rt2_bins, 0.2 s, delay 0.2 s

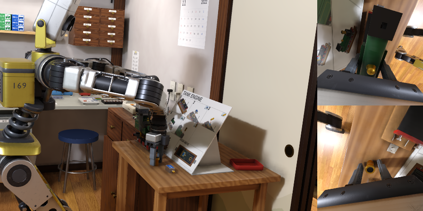R 438 -209 19, 0 0 -100, 87 49 0, 41. L 496 -7 99, 0 0 -100, -100 10 0, 56. Base. Camera -321 -1549 537, 48 86 -19, 88 -48 7

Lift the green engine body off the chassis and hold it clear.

0 128 128 128 128 128 128 159 123 138 143 128 128 128 150 128 128 128
